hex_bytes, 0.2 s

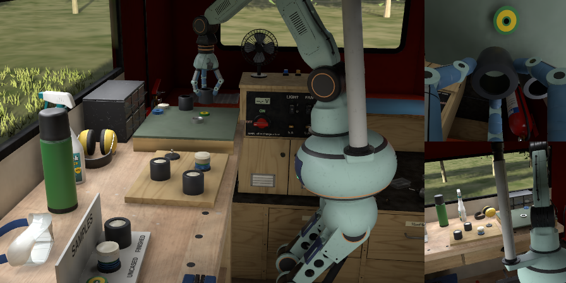R -23 471 1939, 0 100 0, -94 0 34, 52, tips 0 -35 146, 29 17 146, -30 17 146. Base. Camera 609, 0 33 94, 100 0 0

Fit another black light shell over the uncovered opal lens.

8D77B677D8107F2630BCC800800800800800800800800800800800800
